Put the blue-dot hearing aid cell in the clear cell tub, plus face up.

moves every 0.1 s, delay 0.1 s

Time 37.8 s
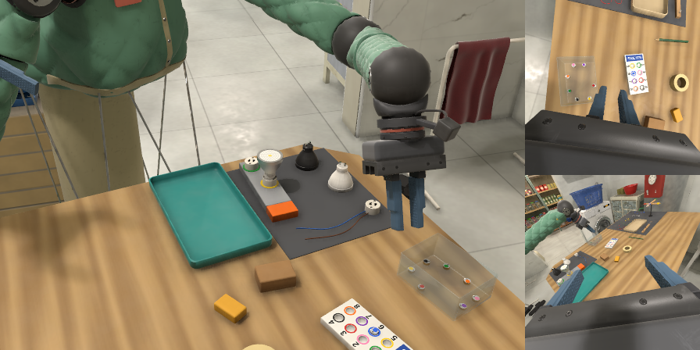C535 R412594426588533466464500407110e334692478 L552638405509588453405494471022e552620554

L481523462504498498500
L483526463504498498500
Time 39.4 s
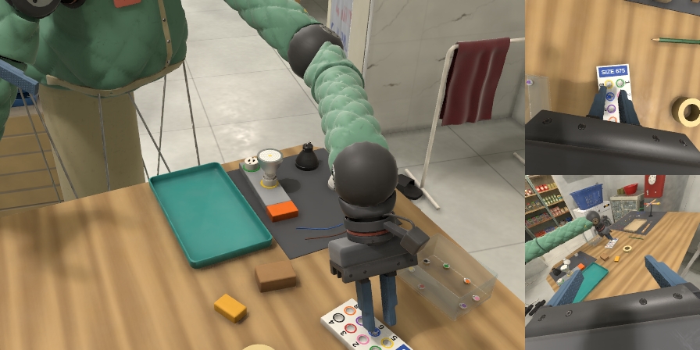C535 R412594426588533466464500407110e334692478 L542658384513591461405500468022e529616532

hold
L499499501
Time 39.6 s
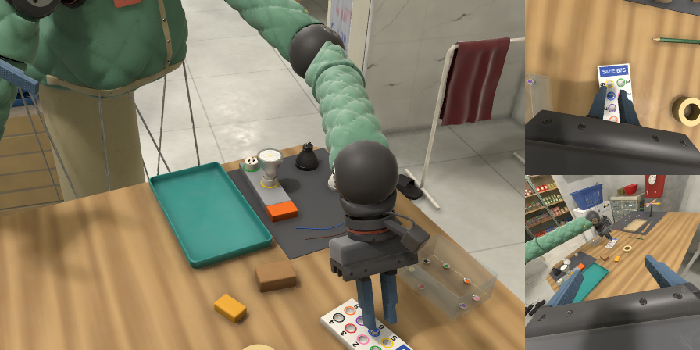C535 R413594426588533466464500407110e334692478 L542658384513591461405500468022e529616532

L498506501
L498513502
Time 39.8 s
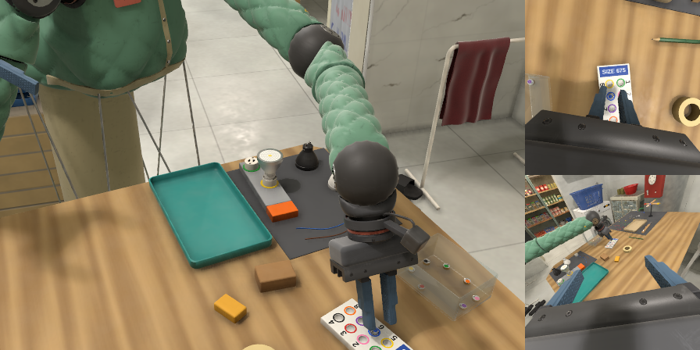C535 R412594426588533466464500407110e334692478 L542658384513591461405500468022e529616532

L499511502
L500505502
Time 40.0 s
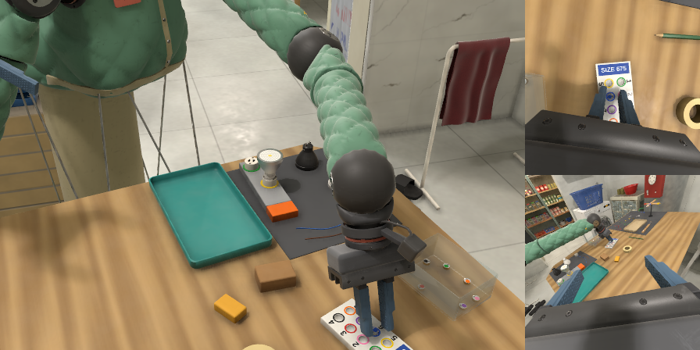C535 R412594426588533466464500407110e334692478 L542662384513591461405500468022e529617532

hold
L500499502
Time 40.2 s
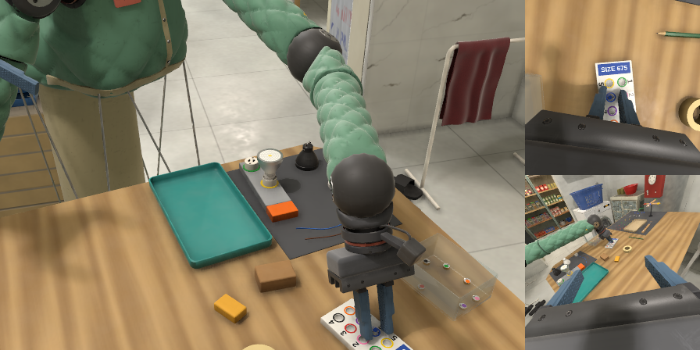C535 R412594426588533466464500407110e334692478 L542663384513591461405500468022e528618533

hold
hold
L500498502500499500496
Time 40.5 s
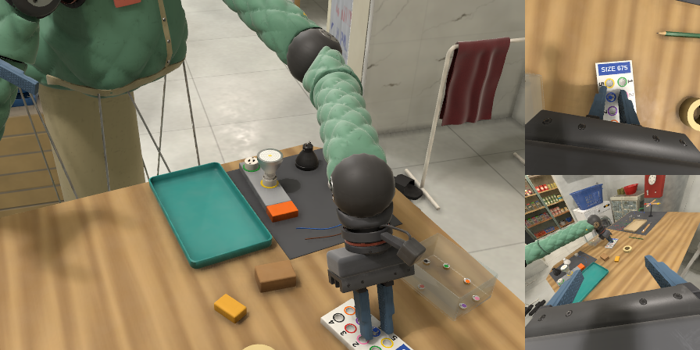C535 R412594426588533466464500407110e334692478 L542663384513591461405500468022e528618533

hold
L499498501500500500496
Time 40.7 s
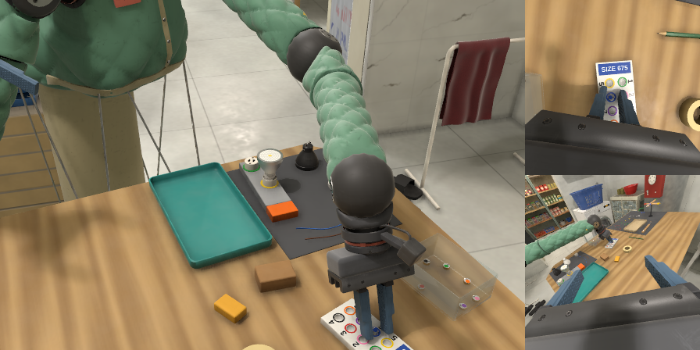C535 R412594426588533466464500407110e334692478 L542663384514591461406500467018e528618533

L499498501500500500496
hold
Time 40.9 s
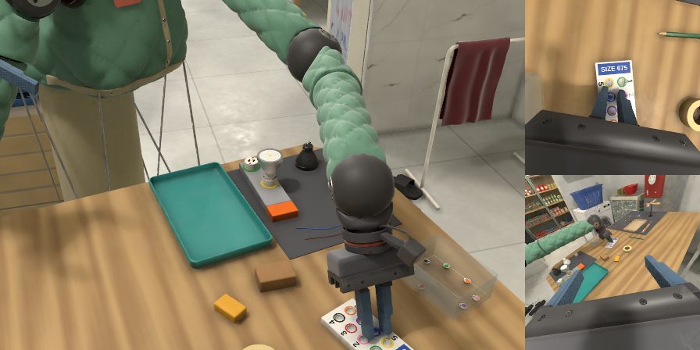C535 R412594426588533466464500407110e334692478 L542663384514591461405500467014e528618532

L500498502500500500496
hold
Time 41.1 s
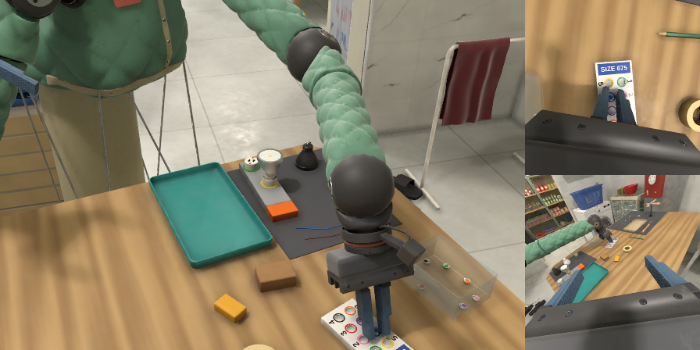C535 R412594426588533466464500407110e334692478 L542663384514591461405500467011e528618532

L500498502499500500497
hold
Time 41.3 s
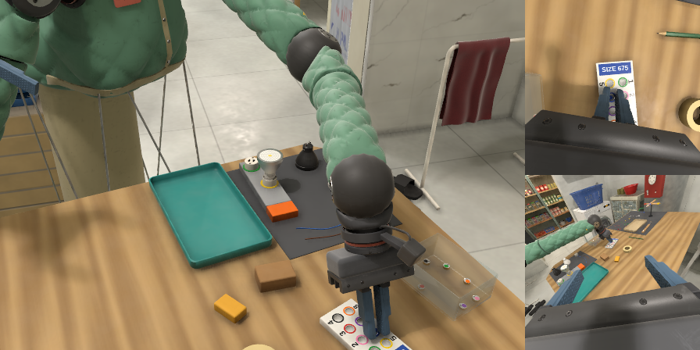C535 R412594426588533466464500407110e334692478 L542663384514591461405500467011e528618532

hold
hold
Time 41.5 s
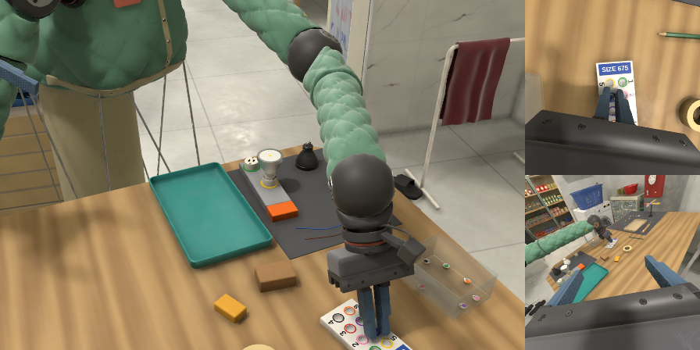C535 R412594426588533466464500407110e334692478 L542663384514591461406500467011e529618533

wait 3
L499498501
hold
hold
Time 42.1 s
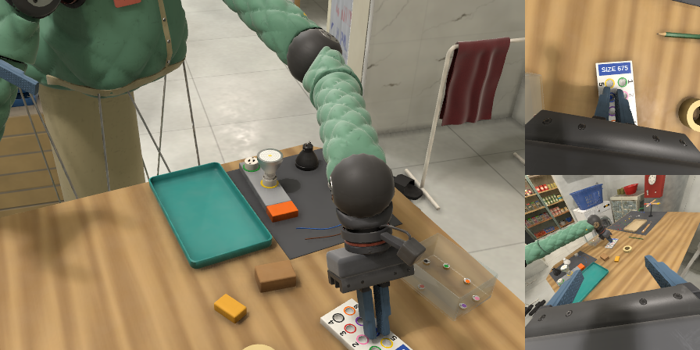C535 R412594426588533466464500407110e334692478 L542663384514591461405500467011e528618533

L499498502
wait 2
L500495502
L500490502
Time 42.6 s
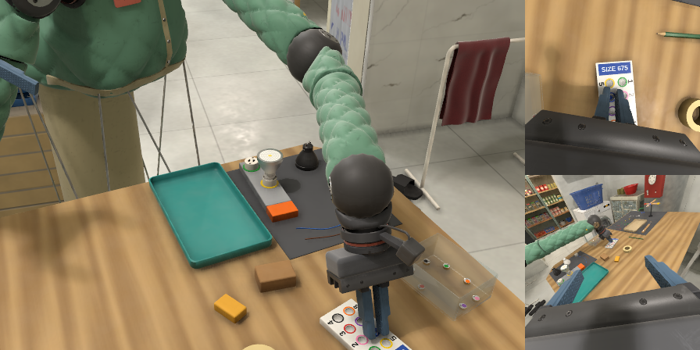C535 R412594426588533466464500407110e334692478 L541663384514591461406500467011e528618533

L500481502500499500500
L502473504500498500500
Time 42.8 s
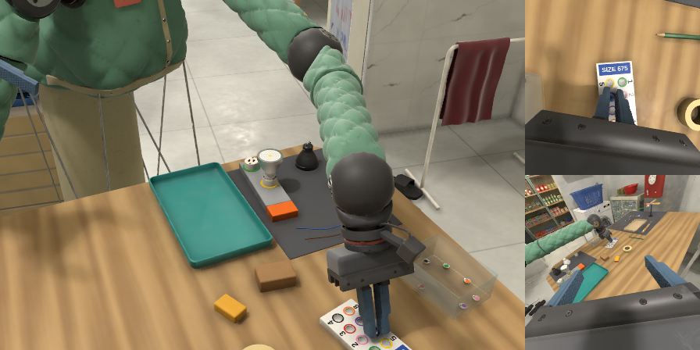C535 R412594426588533466464500407110e334692478 L542661384514591461406500467011e529617533

L509465510500497500500e502488498
L518461517500496500500e509489503
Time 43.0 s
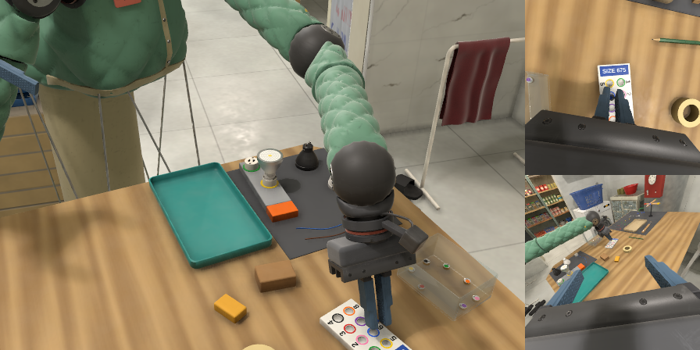C535 R412594426588533466464500407110e334692478 L542655385514591461406500465011e531614534

L528465524500495500500
L534474529500495500500
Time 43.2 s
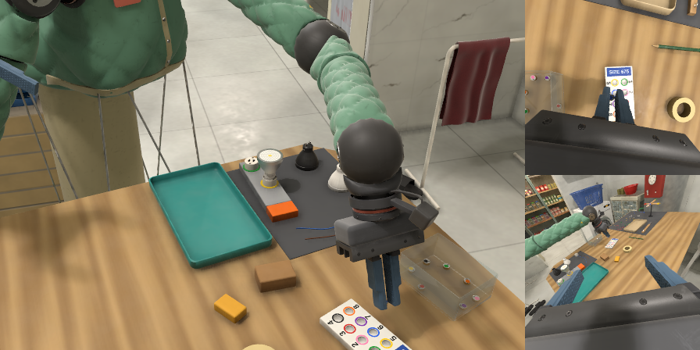C535 R412594426588533466464500407110e334692478 L545649387515591461407500463011e534613535

L538487533501496500500
L537496533501497501500
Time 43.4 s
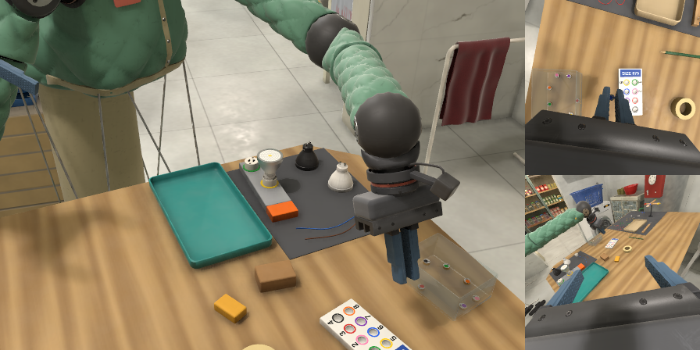C535 R412594426588533466464500407110e334692478 L553643393517591462409500459011e540612540

L538504533500497501500
L536510531500497500500
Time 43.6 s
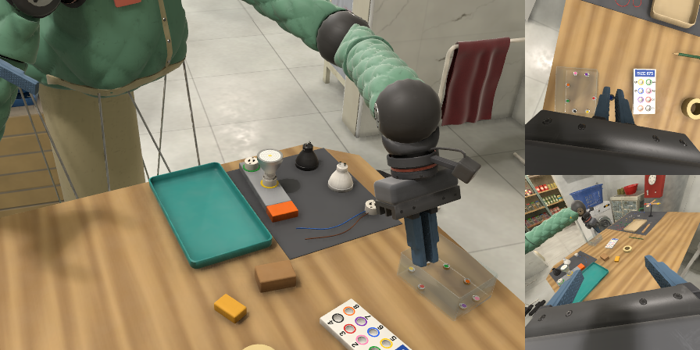C535 R412594426588533466464500407110e334692478 L563642402518591463410500457011e549614549

L528513525500497500500
L518513517
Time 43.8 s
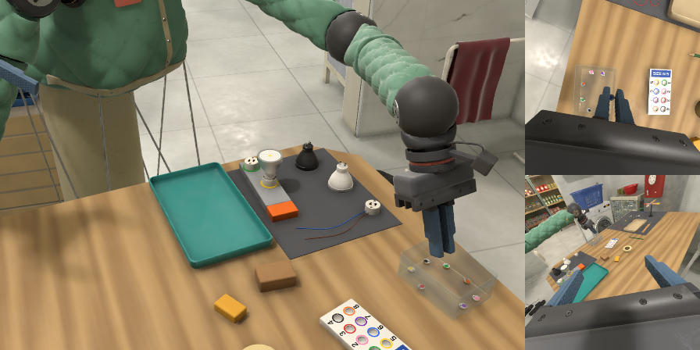C535 R413594426588533466464500407110e334692478 L571645408519591463411500455011e553616554

L508508509
R499498501
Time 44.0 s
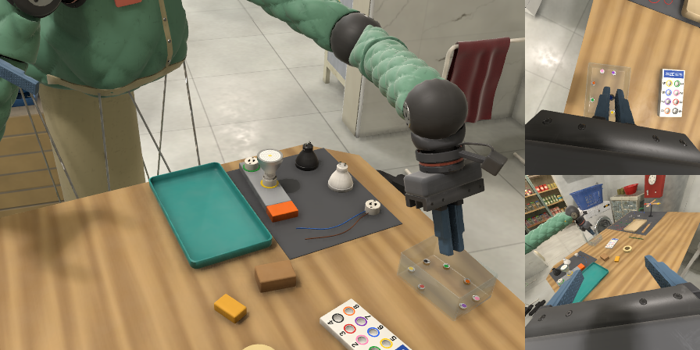C535 R413594426588533466464500407110e334692478 L574648410519591463411500454011e554617555

L499497501
hold
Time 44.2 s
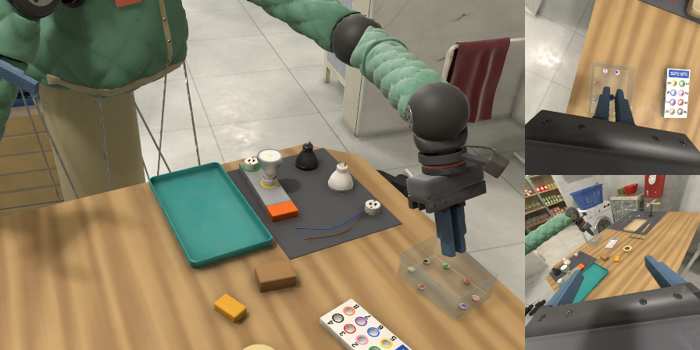C535 R412594426588533466464500407110e334692478 L574649411519591464411500454011e554618556

L500501502e493504493
L500517502e491512494
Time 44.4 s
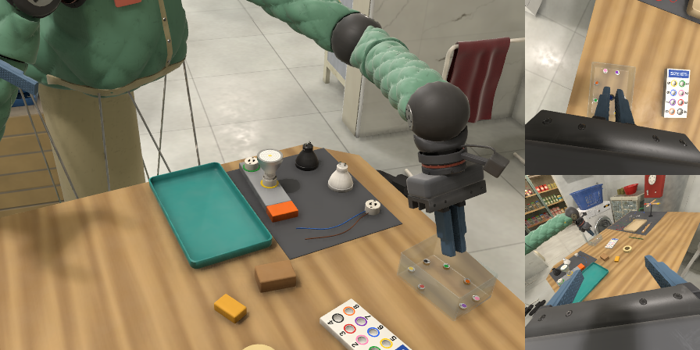C535 R412594426588533466464500407110e334692478 L574649411519591464411500454011e554618556

L500533501500500499500
L501534501
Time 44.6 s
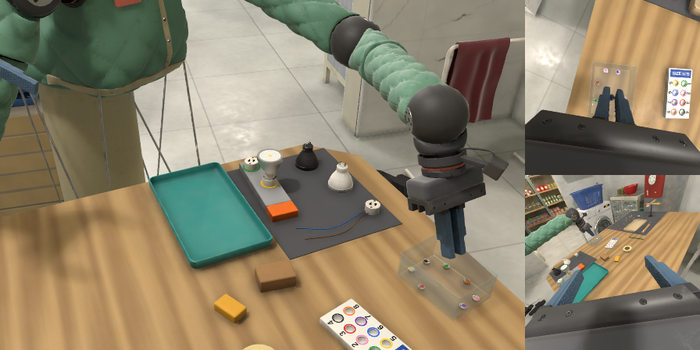C535 R412594426588533466464500407110e334692478 L574652411519591464411500454011e554620556

L500526502
R500498502 L500514502
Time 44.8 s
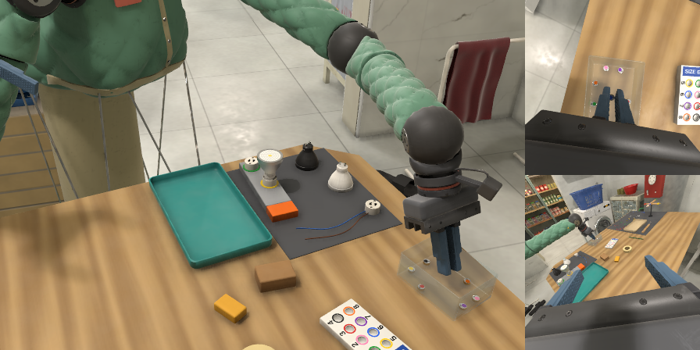C535 R412594426588533466464500407110e334692478 L575661411519591464411501454011e552625557

L499508502
hold
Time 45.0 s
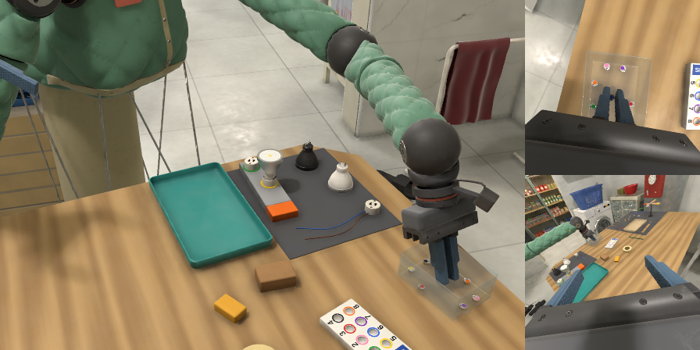C535 R412594426588533466464500407110e334692478 L575664411520591464411501454011e552626557

L500500501
L500499501
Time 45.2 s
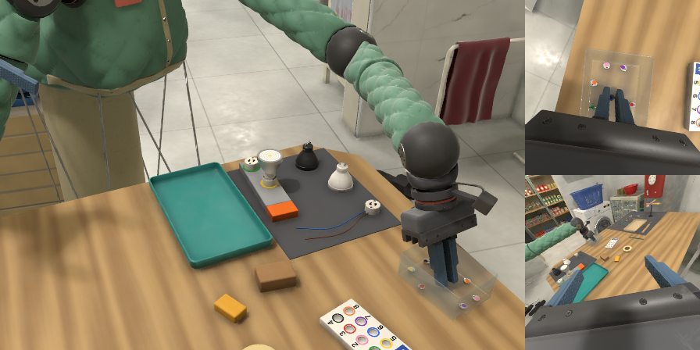C535 R412594426588533466464500407110e334692478 L575665411520591464411501454011e552626557

hold
L500499502500500500510
hold
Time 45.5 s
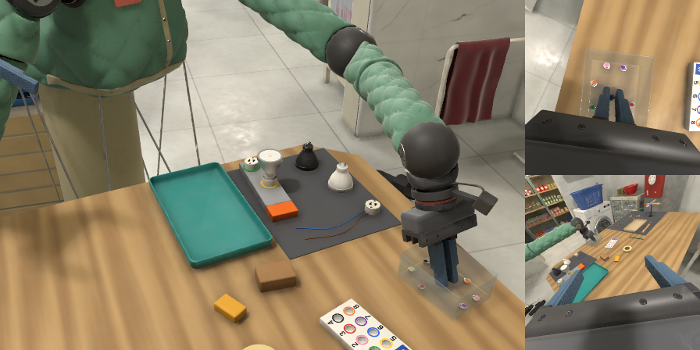C535 R412594426588533466464500407110e334692478 L575665411520591464411501454011e552626557

hold
hold
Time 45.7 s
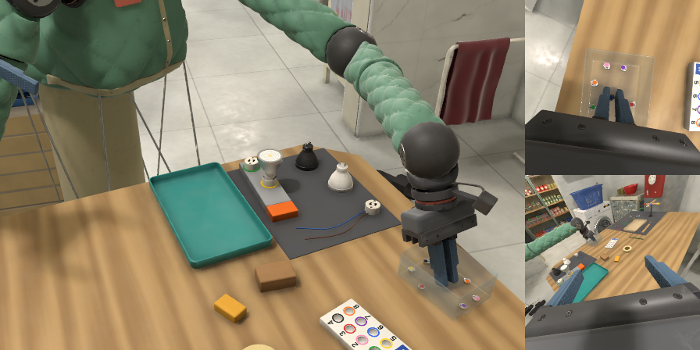C535 R412594426588533466464500407110e334692478 L575665411520591464411501454020e552626557

L499496501
L498485503
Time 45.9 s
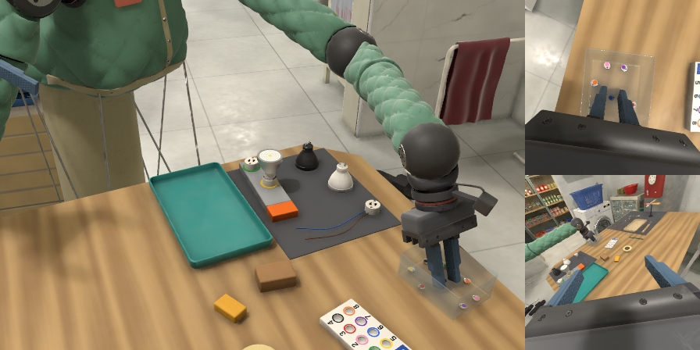C535 R413594426588533466464500407110e334692478 L575665411519591464411501454021e552626557

L497471506
L496457510
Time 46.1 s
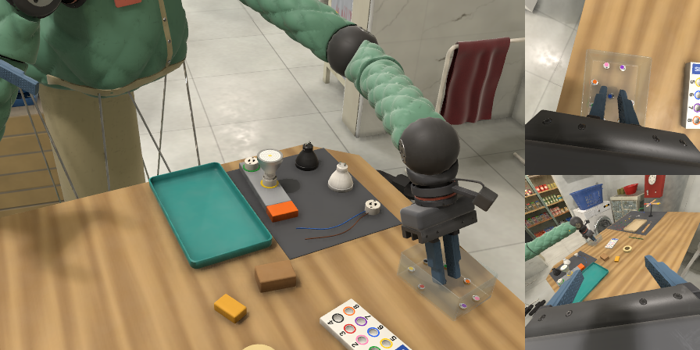C535 R413594426588533466464500407110e334692478 L574659412520591464411501454021e554624558

L494450514500500500540
L492445518500500500540e509484504
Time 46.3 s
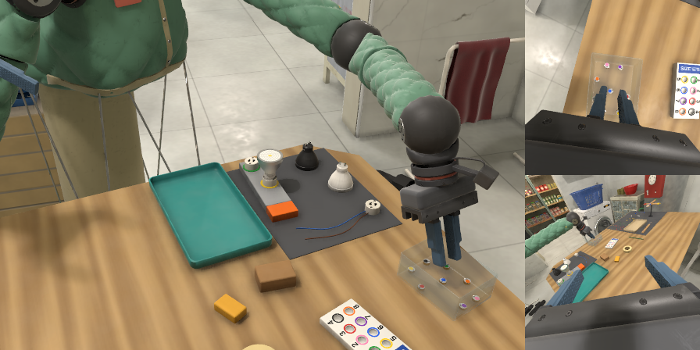C535 R412594426588533466464500407110e334692478 L573652414520591464411501454021e555622559

L490450520500500501540e508487504
L491457518500500501540e507488505
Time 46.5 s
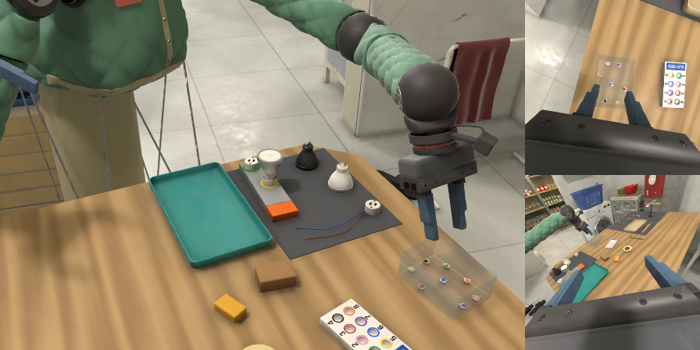C535 R412594426588533466464500407110e334692478 L571638419519591463411501454061e559618562

L493468515500500500540e504490501
L496483509500500500540
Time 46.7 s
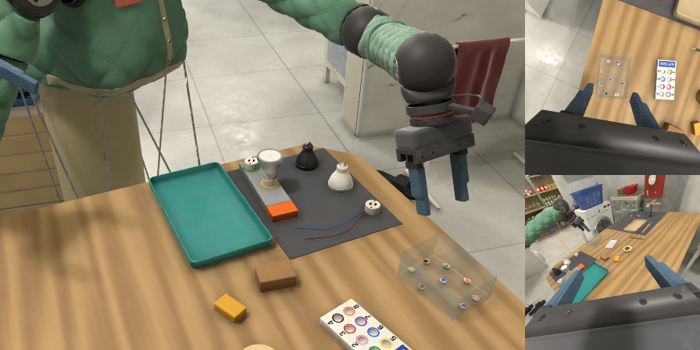C535 R412594426588533466464500407110e334692478 L569631422520591463411501454088e561615564

L499493504500500500522
hold
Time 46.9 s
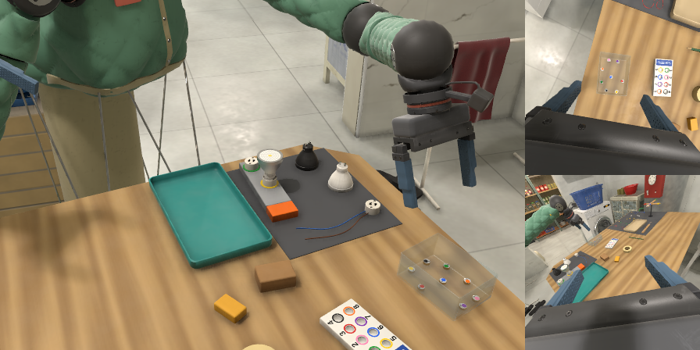C535 R412594426588533466464500407110e334692478 L569630422520591463411501454110e561615564

hold
hold
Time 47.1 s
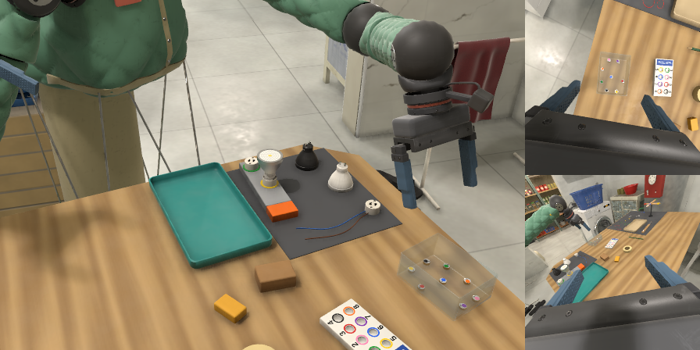C535 R413594426588533466464500407110e334692478 L569630422520591463411501454110e561615564

hold
hold
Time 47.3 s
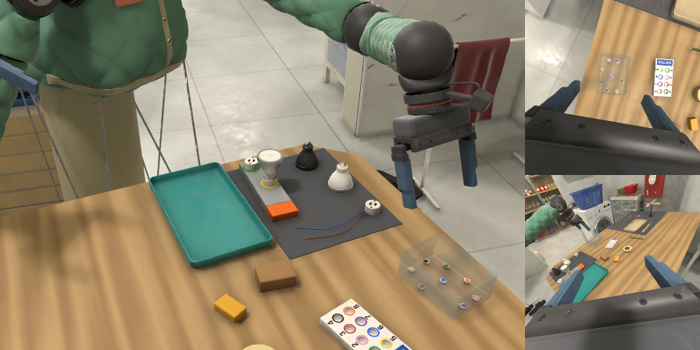C535 R413594426588533466464500407110e334692478 L569630422520591463411501454110e561615564

hold
hold
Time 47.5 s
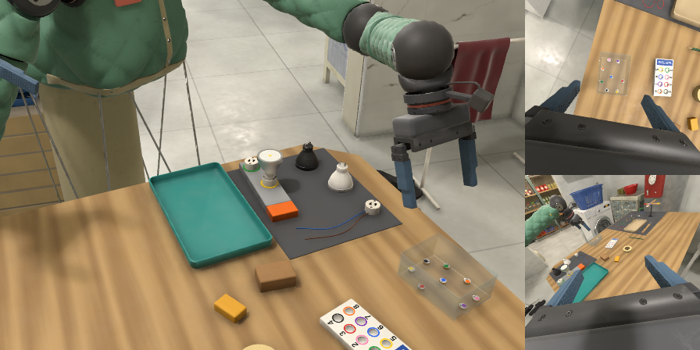C535 R413594426588533466464500407110e334692478 L569630422520591463411501454110e562615564

hold
hold
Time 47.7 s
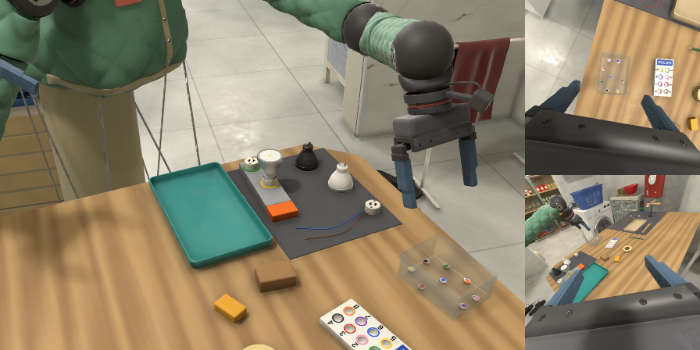C535 R413594426588533466464500407110e334692478 L569630422520591463411501454110e561615564

done
